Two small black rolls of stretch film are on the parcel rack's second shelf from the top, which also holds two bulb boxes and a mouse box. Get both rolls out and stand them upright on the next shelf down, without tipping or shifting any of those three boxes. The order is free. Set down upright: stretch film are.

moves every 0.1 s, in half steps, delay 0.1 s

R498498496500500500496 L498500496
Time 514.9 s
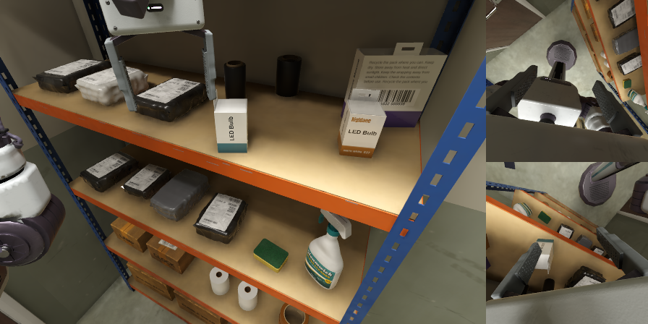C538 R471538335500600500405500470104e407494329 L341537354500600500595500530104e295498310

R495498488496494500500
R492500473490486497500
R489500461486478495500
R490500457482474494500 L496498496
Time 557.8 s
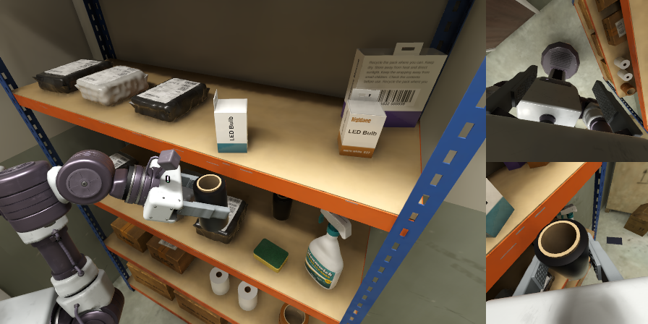C538 R489589332585548522525499403057e381588339 L341628354500600500595500530104e296586310

R498504496
L498500496
hold
hold
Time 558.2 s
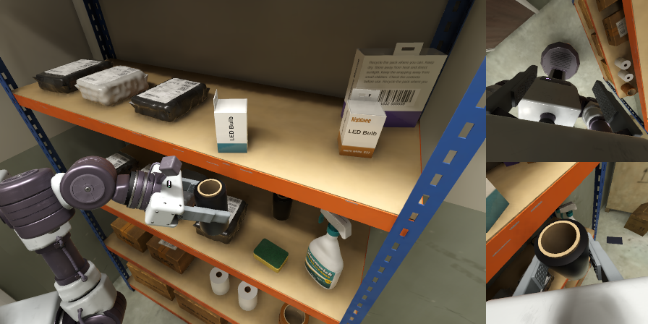C538 R489591332585548522525500403057e382591337 L341630354500600500595500530104e295590310

hold
R503518506500496500500
R511538515500490500500
R520562526500482500500
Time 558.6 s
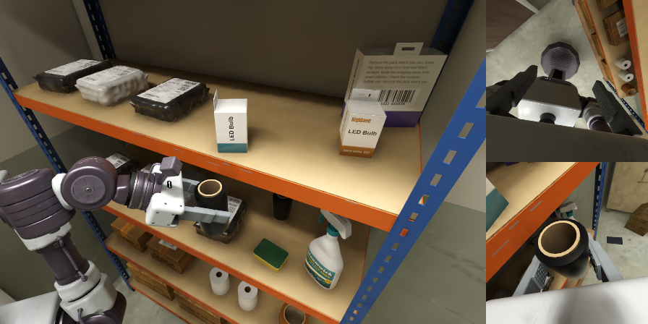C538 R489592332585548523526500403057e382591338 L341630354500600500595500530104e295590310

R523578532502478500500
R525590538502478500500
R523596540502478500500
R521594542502480500500
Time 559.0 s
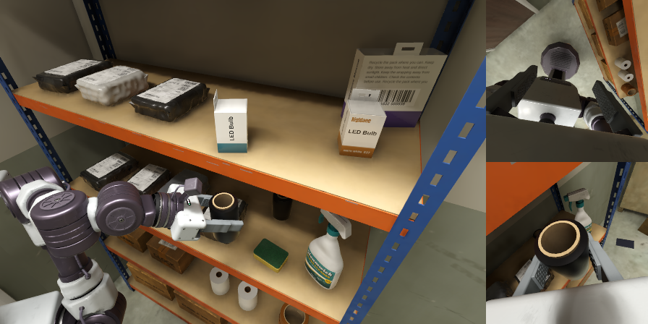C538 R494608339581547535539500408057e385592342 L341630354500600500595500530104e295590310

R520592546502480500500
R523584556502480500500
R527576564500480500500
R530568575498478500500
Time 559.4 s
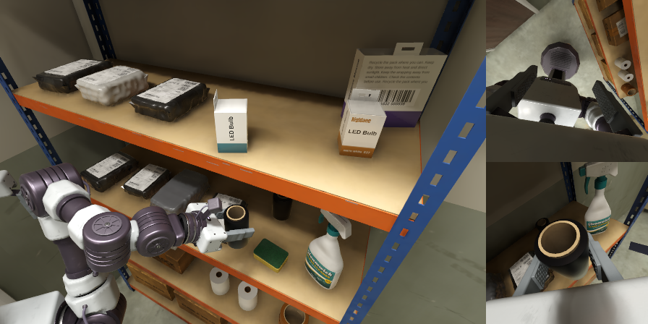C538 R499627350575547547552501415057e394592346 L341630354500600500595500530104e295590310

R529558581498478500500
R531554587498478500500
R529552589500478500500
R529552587502478498500
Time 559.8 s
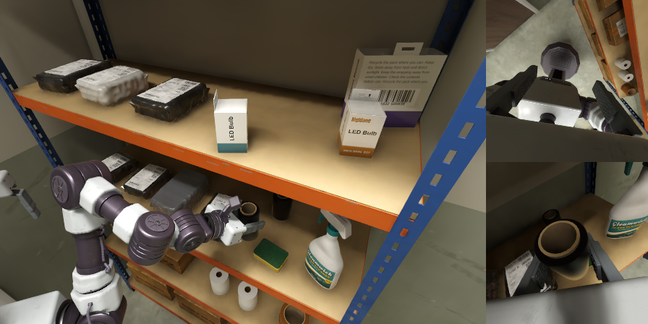C538 R506641367567548557565500424057e406594352 L341630354500600500595500530104e295590310

R529556583502480498500
R532562575502482498500
R531566565502486500500
R528564547502490500500
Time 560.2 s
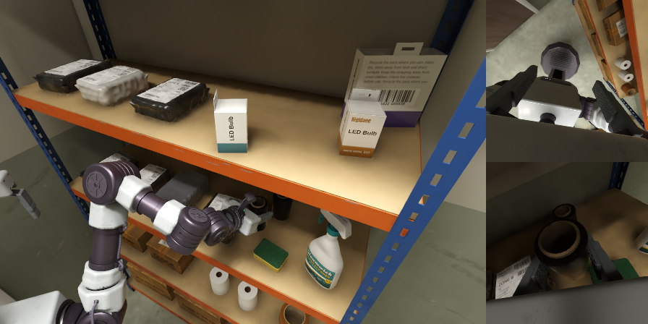C538 R512653385559547566575500434057e419599358 L341630354500600500595500530104e295590310

R522556528500494500500
R513544513e533518509
R504532504500498500500
R498524498
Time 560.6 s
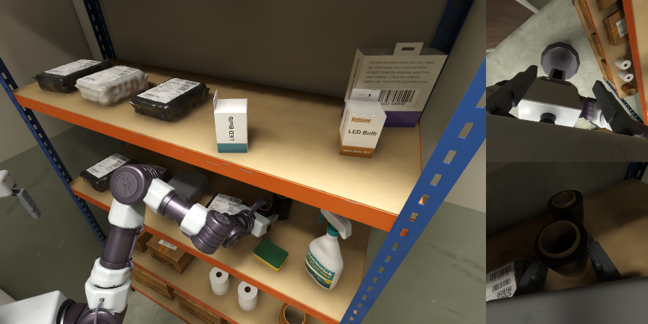C538 R517666392555547569578500437057e429604362 L341630354500600500595500530104e295590310

R498518498
R498510498
hold
R500508498
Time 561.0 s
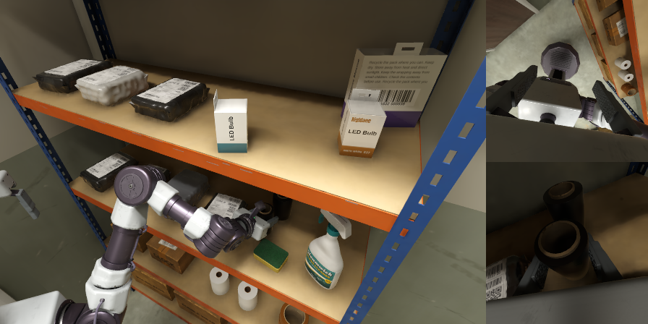C538 R517669392555547569578500438057e431605363 L341630354500600500595500530104e295590310

hold
hold
R500508498500500500523
hold
hold
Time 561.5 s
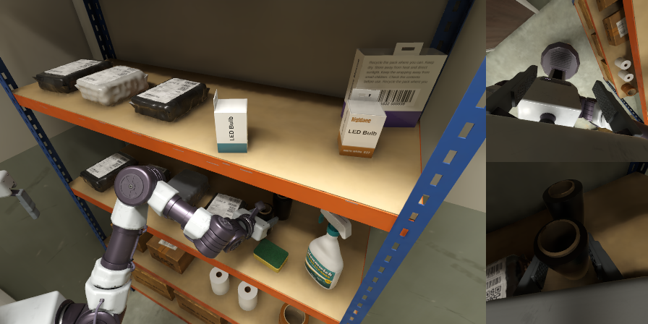C538 R517670392555547569578500438061e432605362 L341630354500600500595500530104e295590310

R498496498500500500500
hold
hold
R495492492498500500500
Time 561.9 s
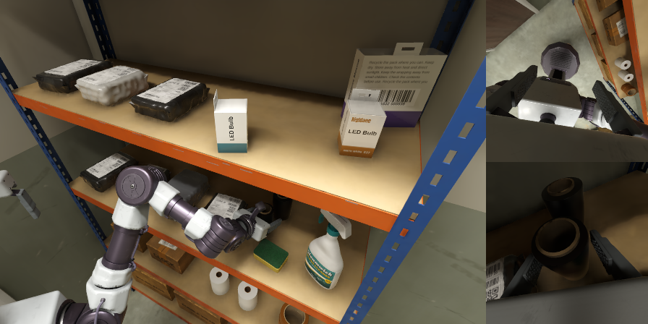C538 R517670392555547569578500438080e432606363 L341630354500600500595500530104e295590310

R488480481494502499500
R479468468490502499500
R470460457486500501500
R463454443482500500500
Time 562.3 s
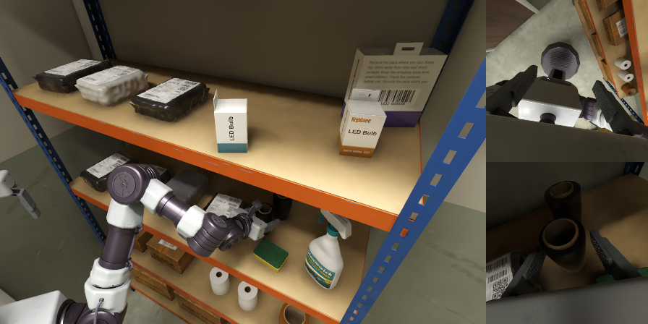C538 R514666388556551566578497437080e427604362 L341630354500600500595500530104e295590310

R458452426476502502500
R455452414472502502500
R452450406472504502500
R452452406478504500524
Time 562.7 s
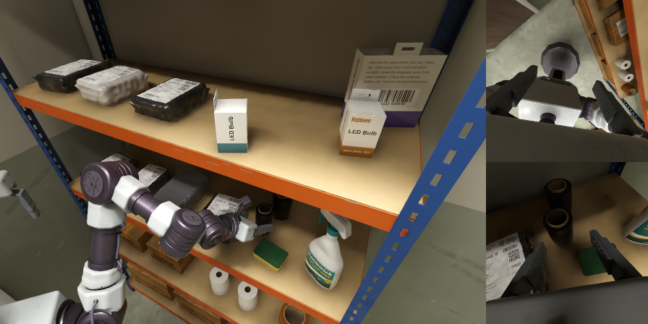C538 R506656373556561556577486438080e416598358 L341630354500600500595500530104e295590310

R452452406484506501500
R451454412494506499500
R452458422506506501500
R455464434518504502500
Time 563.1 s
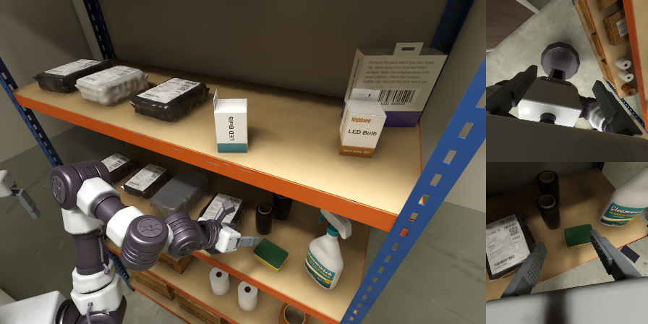C538 R496647355559565549574481436080e404593350 L341630354500600500595500530104e295590310

R462468447528502502500
R471476459528502502500
R480484472522500502500
R487490485514500501500
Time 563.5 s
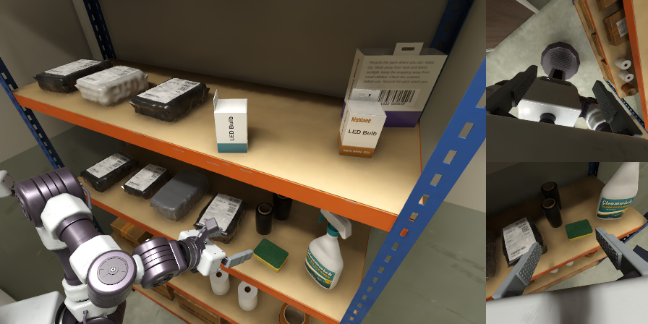C538 R489641345559556558573493432104e399588336 L341630354500600500595500530104e295590310

hold
R498498498
hold
hold
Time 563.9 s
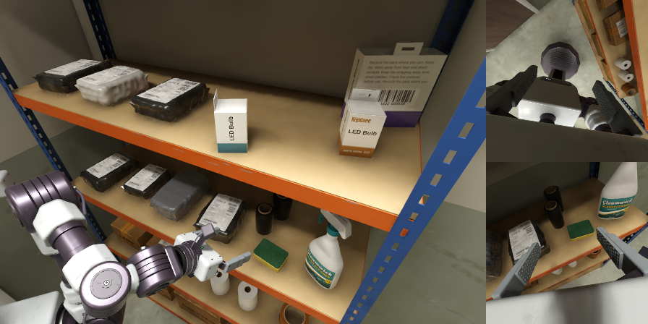C538 R488641344558554561574497432104e398587332 L341630354500600500595500530104e295590310

hold
hold
hold
hold
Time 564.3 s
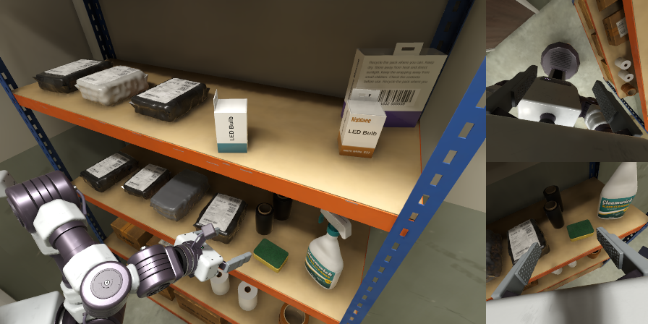C538 R488641344558554561574497432104e398587332 L341630354500600500595500530104e295590310

hold
hold
hold
hold
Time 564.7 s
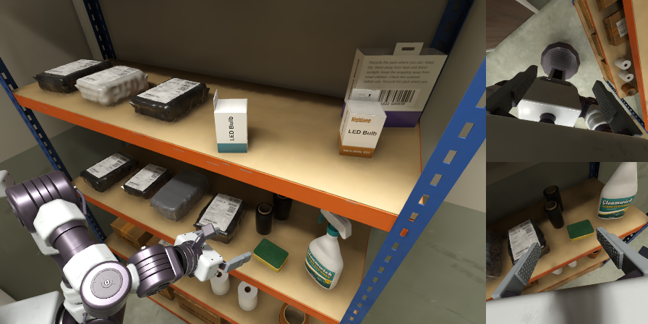C538 R488641344558554561574497432104e398587332 L341630354500600500595500530104e295590310

done
